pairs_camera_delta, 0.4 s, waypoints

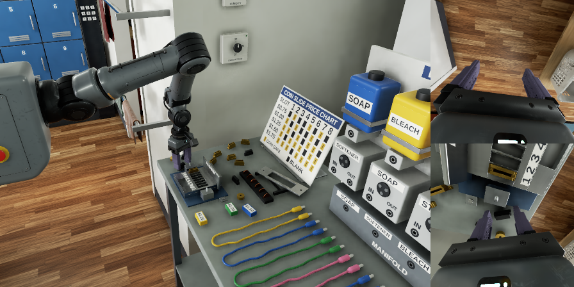R -130 77 1354, 1 86 51, -64 39 -66, 47. L -864 8 1475, 1 86 51, -93 19 -31, 94. Base. Camera 786, -1 -86 -51

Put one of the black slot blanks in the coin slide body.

R: position x=+0 y=+4 z=+3 rotation rx=+0.1 ry=+0.1 rz=+0.0 grip=-40 | L: position x=+0 y=+0 z=+0 | base forward=+0 left=+0 turn_left=+0.0
